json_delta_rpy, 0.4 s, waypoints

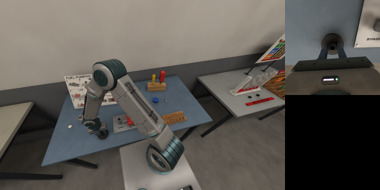R 336 343 30, 0 0 -100, 0 -100 0, 31. Base. Camera -2 128 758, 63 -19 -75, -29 -96 0

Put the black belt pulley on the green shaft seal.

{"arm": {"position": {"x": 6.3, "y": -6.7, "z": 21.8}, "rotation": {"roll": 0.0, "pitch": 0.0, "yaw": 0.7}, "grip": 0.19}}
